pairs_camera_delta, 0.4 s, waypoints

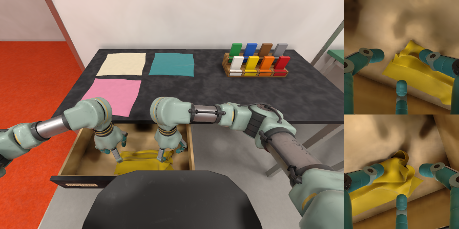R -14 146 599, 0 65 76, 50 66 -57, 57, tips 0 -37 146, 32 18 146, -32 18 147. L -222 149 603, 0 66 75, 50 -65 57, 57, tips 0 37 146, 32 -18 147, -32 -18 146. Base. Head 0 49. Camera 1298, 0 -66 -75

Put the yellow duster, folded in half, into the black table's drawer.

R: position x=-6 y=+32 z=+32 rotation rx=+0.0 ry=+0.0 rz=-0.1 grip=-1 thumb thumb_x=+0 thumb_y=+0 thumb_z=+0 index index_x=+0 index_y=+0 index_z=+0 middle middle_x=+0 middle_y=+0 middle_z=+0 | L: position x=+3 y=+30 z=+27 rotation rx=+0.0 ry=+0.1 rz=+0.0 grip=-1 thumb thumb_x=+0 thumb_y=+0 thumb_z=+0 index index_x=+0 index_y=+0 index_z=+0 middle middle_x=+0 middle_y=+0 middle_z=+0
